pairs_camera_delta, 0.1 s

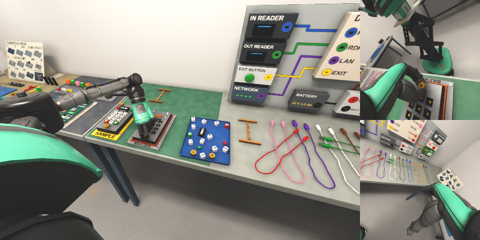R 482 149 22, 2 77 64, 79 -40 46, 96, tips 15 -12 123, 21 106 124, 4 106 125, -13 107 122, -28 104 102. L -157 59 646, 4 77 64, -39 -57 72, 14, tips 16 -33 123, 24 -62 125, 5 -61 125, -10 -41 57, -21 -41 51. Base. Camera 505, -3 -77 -64

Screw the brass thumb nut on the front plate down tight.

R: position x=+0 y=+0 z=+0 | L: position x=-1 y=-4 z=-2 rotation rx=+0.1 ry=+0.1 rz=+0.8 grip=-12 thumb thumb_x=+1 thumb_y=+0 thumb_z=+0 index index_x=+0 index_y=-1 index_z=+1 middle middle_x=+0 middle_y=+0 middle_z=+0 ring ring_x=+0 ring_y=+1 ring_z=+1 little little_x=+0 little_y=+1 little_z=+1
